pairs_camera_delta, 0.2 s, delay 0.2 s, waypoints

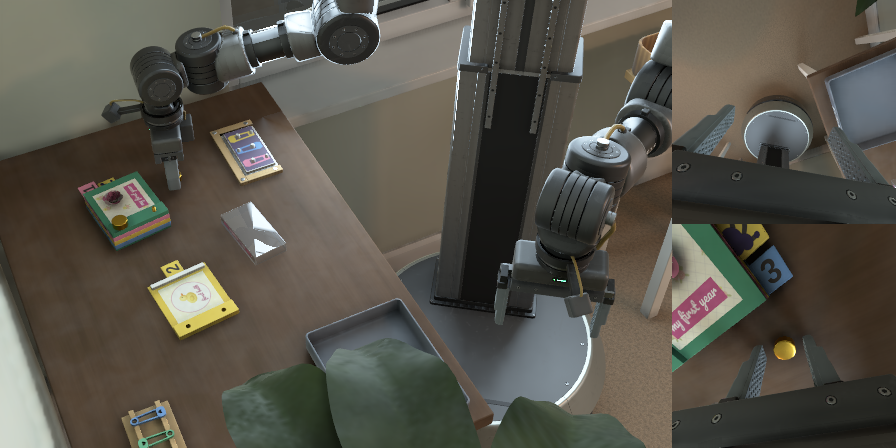R -282 -89 1698, 0 69 72, -19 -71 68, 44. L 273 124 1266, 1 69 72, -98 -13 13, 110. Base. Camera 1181, -1 -69 -72

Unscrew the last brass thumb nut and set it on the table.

R: position x=-1 y=-30 z=-35 rotation rx=+0.3 ry=+26.1 rz=+27.3 | L: position x=+0 y=+1 z=+0 | base forward=+0 left=+0 turn_left=+0.0
